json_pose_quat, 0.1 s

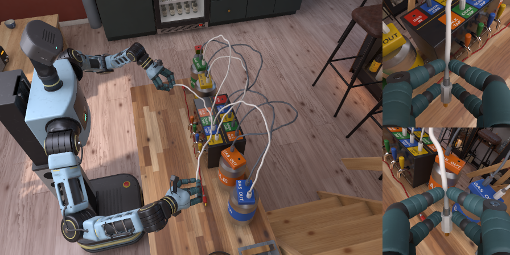R 496 -435 276, 72 54 -44, 69 -66 30, 1, tips 18 -10 129, 19 8 129, -19 13 130, -19 -12 130. L 500 128 239, 60 -49 -63, -69 -72 -10, 2, tips 18 10 130, 19 -9 130, -19 -13 130, -19 13 130. Base. Camera 399 -929 1206, 11 63 -77, 98 -21 -3
{"right": {"position": [0.496, -0.435, 0.276], "rotation": [0.081, -0.745, -0.404, -0.525], "gripper": 0.001, "thumb": [0.018, -0.010, 0.129], "index": [0.019, 0.008, 0.129], "middle": [-0.019, 0.013, 0.130], "ring": [-0.019, -0.012, 0.130]}, "left": {"position": [0.500, 0.128, 0.239], "rotation": [0.118, 0.830, -0.357, 0.412], "gripper": 0.002, "thumb": [0.018, 0.010, 0.130], "index": [0.019, -0.009, 0.130], "middle": [-0.019, -0.013, 0.130], "ring": [-0.019, 0.013, 0.130]}, "base": [0.000, 0.000, 0.000]}

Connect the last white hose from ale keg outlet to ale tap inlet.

{"right": {"position": [0.542, -0.407, 0.285], "rotation": [0.128, -0.702, -0.296, -0.635], "gripper": 0.000, "thumb": [0.018, 0.017, 0.111], "index": [0.019, -0.030, 0.096], "middle": [-0.019, -0.030, 0.096], "ring": [-0.019, 0.030, 0.096]}, "left": {"position": [0.525, 0.088, 0.250], "rotation": [0.130, 0.788, -0.233, 0.555], "gripper": 0.000, "thumb": [0.018, -0.012, 0.117], "index": [0.019, 0.022, 0.109], "middle": [-0.019, 0.021, 0.108], "ring": [-0.019, -0.023, 0.108]}}
